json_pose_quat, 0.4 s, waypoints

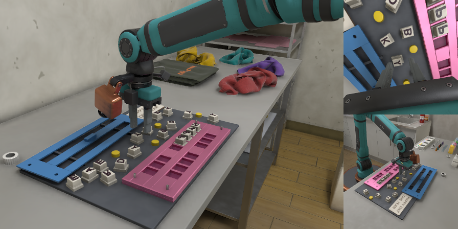R 682 -11 61, 0 -1 -100, -100 -8 1, 39. Camera 116 527 437, 59 -70 -40, -75 -66 4
{"arm": {"position": [0.682, -0.011, 0.061], "rotation": [0.005, 0.734, -0.679, 0.001], "gripper": 0.039}}

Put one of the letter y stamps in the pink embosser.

{"arm": {"position": [0.693, -0.005, 0.030], "rotation": [0.002, 0.730, -0.684, 0.003]}}
